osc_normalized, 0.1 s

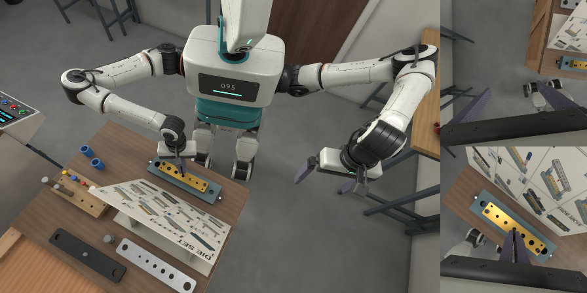R 369 -127 87, 11 3 -99, 24 -97 0, 5. L 407 330 298, 0 0 -100, 0 -100 0, 128. Base. Camera 678 58 910, -47 -6 -88, -19 98 4

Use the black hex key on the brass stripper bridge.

[-0.001, 0.000, -0.008, -0.003, -0.011, 0.001, 0.68, 0.000, 0.000, 0.000, 0.000, 0.000, 0.000, -1.00, 0.000, 0.000, 0.000]
